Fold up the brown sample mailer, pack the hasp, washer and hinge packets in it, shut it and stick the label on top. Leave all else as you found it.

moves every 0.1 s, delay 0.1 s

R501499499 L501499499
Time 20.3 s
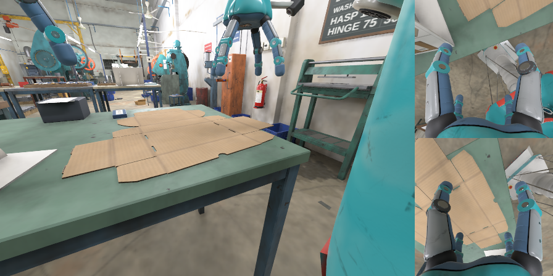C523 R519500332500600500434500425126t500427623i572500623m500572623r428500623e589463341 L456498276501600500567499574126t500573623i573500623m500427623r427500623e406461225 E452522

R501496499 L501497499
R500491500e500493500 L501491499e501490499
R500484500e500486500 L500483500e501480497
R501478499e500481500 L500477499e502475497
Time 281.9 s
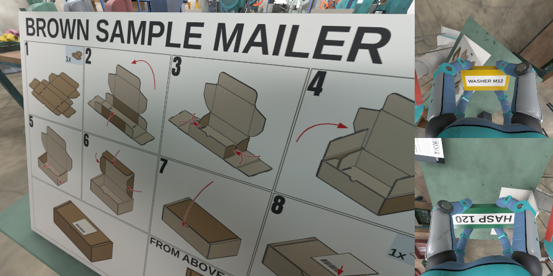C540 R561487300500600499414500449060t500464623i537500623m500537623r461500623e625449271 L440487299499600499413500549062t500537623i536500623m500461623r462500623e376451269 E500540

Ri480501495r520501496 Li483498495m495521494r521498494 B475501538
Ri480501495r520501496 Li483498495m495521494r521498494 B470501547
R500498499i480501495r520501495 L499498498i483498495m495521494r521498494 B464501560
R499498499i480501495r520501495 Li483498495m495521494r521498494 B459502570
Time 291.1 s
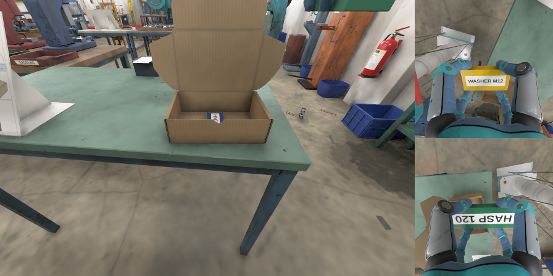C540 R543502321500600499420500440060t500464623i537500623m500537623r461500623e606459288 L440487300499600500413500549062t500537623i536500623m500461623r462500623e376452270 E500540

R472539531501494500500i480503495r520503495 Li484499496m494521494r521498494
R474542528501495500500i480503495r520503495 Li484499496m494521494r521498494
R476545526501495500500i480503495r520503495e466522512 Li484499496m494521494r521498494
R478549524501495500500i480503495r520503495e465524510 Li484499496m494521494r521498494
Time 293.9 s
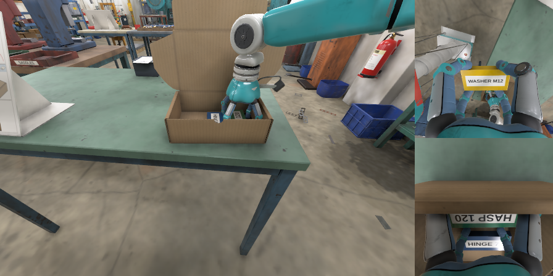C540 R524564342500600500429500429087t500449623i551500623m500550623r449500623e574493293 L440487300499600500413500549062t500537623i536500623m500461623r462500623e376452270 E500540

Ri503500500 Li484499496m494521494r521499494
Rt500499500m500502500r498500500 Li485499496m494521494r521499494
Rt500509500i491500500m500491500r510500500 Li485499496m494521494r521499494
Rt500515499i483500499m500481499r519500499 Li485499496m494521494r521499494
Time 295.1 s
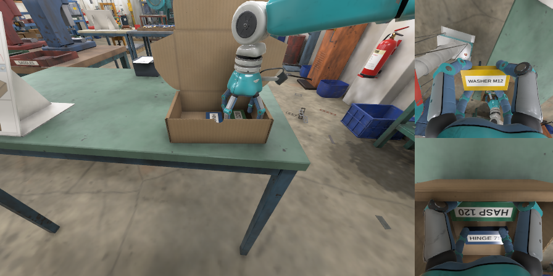C540 R524560342500600500429500430090t500449623i552500624m500552623r448500623e575490294 L440487300499600500413500549062t500537623i536500623m500461623r462500623e376452270 E500540

R500490499t500502500m500497500r502500500 L507501504500501500500i485499496m494521493r521499494
R500470499 L523509516500503500500i485499496m494521493r521499494
R501454500r501500500 L536516527500505500500i485499496m494521494r521499494
R501452501 L540520531500506500500i485499496m494521494r521499494
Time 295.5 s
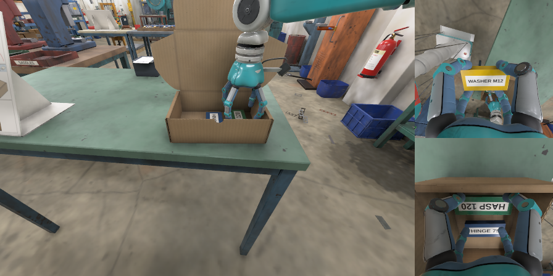C540 R524549342500600500429500430086t500450623i550500623m500550623r450500623e578485295 L449491306500600499415500553062t500537623i536500623m500461622r462500623e384454278 E500540

R507460495500502500500t500505500i494500500m500494500r506500500 L538522530501506500500i485499496m494521494r521499494
R524472485500506500500t500510500i489500500m500488500r512500500 L536524527501506500500i485499496m494521494r521499494
R539481478500510500500t500510500i489500500m500488500r512500500e547489492 L535525526501505500500i485499496m494521494r521499494
R545486475499511500500t500503500i497500500m500499500r503500500e552489486 L534526525501505500500i485499496m494521494r521499494
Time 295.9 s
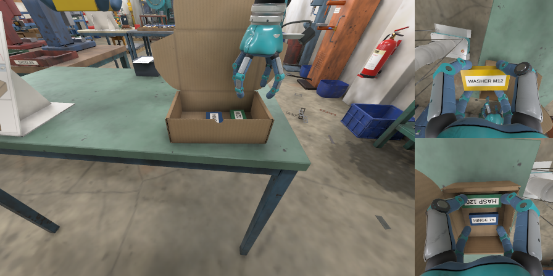C540 R534536337500600501423501436069t500458623i542500624m500541623r459500623e591478293 L465502319499600499420500560062t500537623i536500623m500461622r462500623e400461289 E500540

R544485475499511500500t500505499i492500499m500492499r508500499 L531527524501505500500i485499496m494521494r521499494
R544485474499512500500t500504500i496500500m500497500r503500500 L528528522501504499500i485499496m494521494r521499494
R538487478500510500500t500506499i491500498m500491498r509500498 L527530521501504499500i485499496m494521494r521499494
R521493488500505500500t500501500i499500500m500499500r501500500 L527532520501504500500i485499496m494521494r521499494
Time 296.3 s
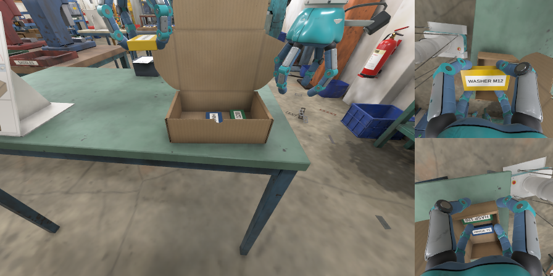C540 R552531327500600501414500449059t500463623i536500623m500536623r464500623e611474285 L477515329500600500424500565062t500537623i536500623m500461622r462500623e414468294 E500540

Rt500501500 L525535520500504500500i485499496m494521494r521499494
Rt500499501 L523537519500504500500i485499496m494521494r521499494
L522538517501503500500i485499496m494521494r521499494e532517501
L522538516501503500500i485499496m494521494r521499494e533517498
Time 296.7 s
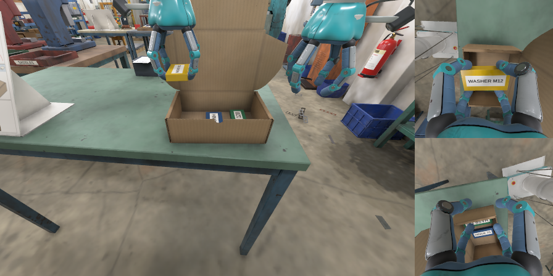C540 R553530326500600500413500450059t500463623i536500623m500536623r464500623e612474285 L488532338499600499428500569062t500537623i536500623m500461622r462500623e429476295 E500540

R500498498 L517532513501503499500i485499496m494521494r521499494e529516498
L508517506i485499496m494521494r521499494
L501504501501500500500i485499496m494521494r521499494
Li485499496m494521494r521499494
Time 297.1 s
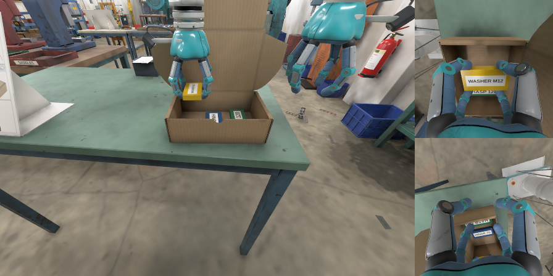C540 R553530326500600500413500450059t500463624i536500623m500536623r464500623e612474285 L493541341500600500429500571062t500537623i536500623m500461622r462500623e437480295 E500540

Li485499496m494521494r521499494
Li485499496m494521494r521499494
Li485499496m494521494r521499494
R500499500 Li485499496m494521494r521499494
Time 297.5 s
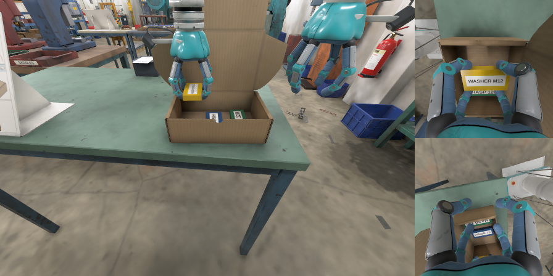C540 R553530326500600500413500450059t500463624i536500623m500536623r464500623e612474285 L493541341500600500429500571062t500537623i536500623m500461622r462500623e437480295 E500540

Li485499496m494521494r521499494
R500499500 Li485499496m494521494r521499494
Li485499496m494521494r521499494
Li485499496m494521494r521499494
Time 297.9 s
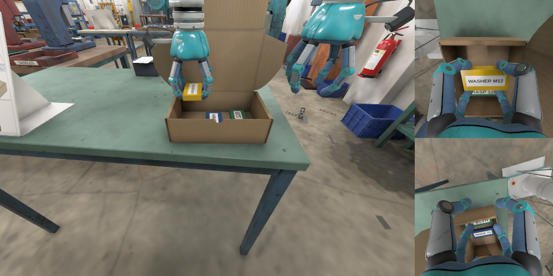C540 R553530327500600500413500450059t500463624i536500623m500536623r464500623e612474285 L493541341500600500429500571062t500537623i536500623m500461622r462500623e437480295 E500540

R500498499 L500499499i485499496m494521494r521499494
L500513500500501501500i485499496m494521494r521499494
L499530500500501503500i485499496m494521494r521499494
L498536500500501504500i485499496m494521494r521499494
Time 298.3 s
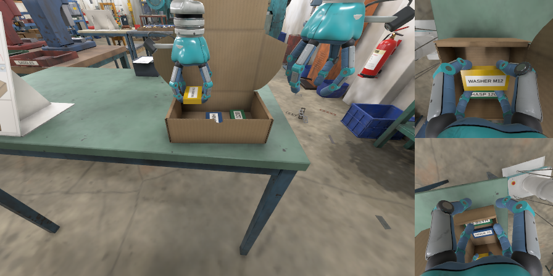C540 R553530327500600500413500450059t500463624i536500623m500536623r464500623e612474285 L493548342498600500430499571062t500537623i536500623m500461622r462500623e439483294 E500540

L498532500500501503500i485499496m494521494r521499494
L499527499500501502500i485499496m494521494r521499494
L499523499501500502500i485499496m494521495r521499495
L499518499501500502500i485499496m494521495r521499495
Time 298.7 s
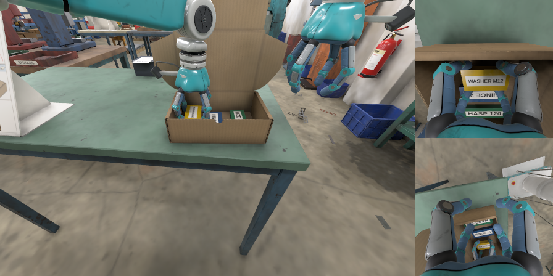C540 R553530327500600500413500450059t500463624i536500623m500536623r464500623e612474285 L492561342494600500431496572062t500537623i536500623m500461622r462500623e445490292 E500540

L499513499t499489498i487499497m495518496r518499496
L499506499t500496499i494500499m498508499r508500499
Lt500501500i501500500m500499500r499500500
Lt500502500i502500500m500498500r498500500
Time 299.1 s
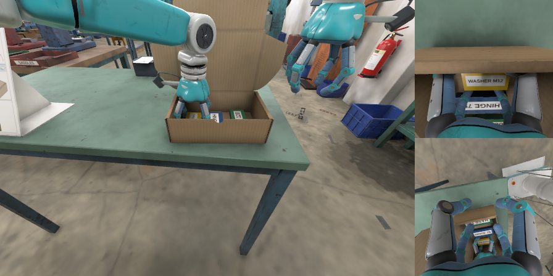C540 R553530327500600500413500450059t500463624i536500623m500536623r464500623e612474285 L491564342493600501431495572064t500538623i537500623m500460622r462500623e446492291 E500540

Lt500503500i503500500m500497500r497500500
Lt500504500i504500500m500496500r496500500
Lt500509500i510500500m500490501r490500500
L500500499t500510499i511500499m500488500r489500500
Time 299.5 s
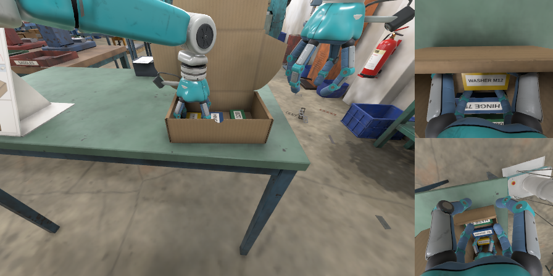C540 R553530327500600500413500450059t500463624i536500623m500536623r464500623e612474285 L492565342493600500431495572069t500542623i541500623m500459622r460500623e446492291 E500540

Lt500509499i511500499m500487501r488500500
Lt500507499i509500499m500487500r490500500
Li508500499m500488500r491500500
Lm500488500
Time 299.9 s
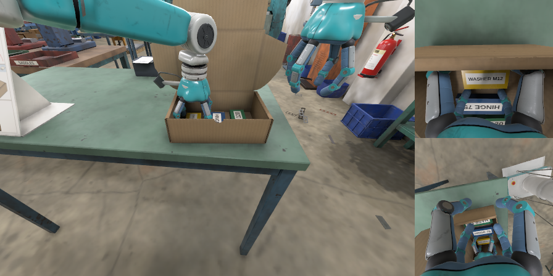C540 R553530327500600500413500450059t500463624i536500623m500536623r464500623e612474285 L492564342494600500431495572085t500550623i548500623m500452622r450500623e447492291 E500540

Lt500501500
Lt500498500i501500500m500500501r500500501
Lt500492500i491500500m500510500r511500500
Lt500486499i482500498m500519499r520500499
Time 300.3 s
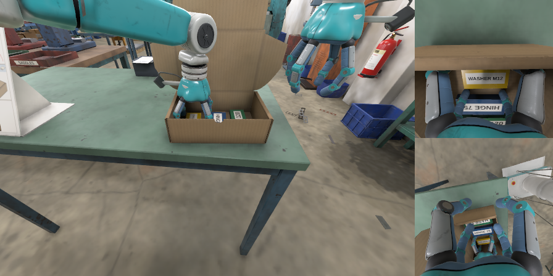C540 R553530327500600500413500450059t500463624i536500623m500536623r464500623e612474285 L492564342494600500431496572085t500549623i547500623m500450623r448500623e447492291 E500540

L498496499t500484499i477500497m500525497r525500497
L499490499t500503500i505500500m500497500r499500500
L501480499500500499500t500509501i512500501m500490501r490500501
L501481499t500511501i513500501m500489501r488500501
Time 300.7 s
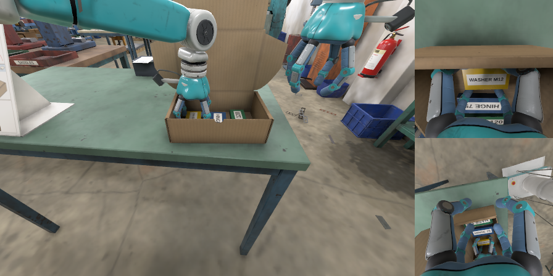C540 R553530327500600500413500450059t500463624i536500623m500536623r464500623e612474285 L492561342494600500431496572074t500544623i542500623m500457623r458500623e445490292 E500540

Lt500505500i508500500m500494500r494500500
Lt500501500i502500500m500499500r499500500
Lt500498500
L500488499500500499500
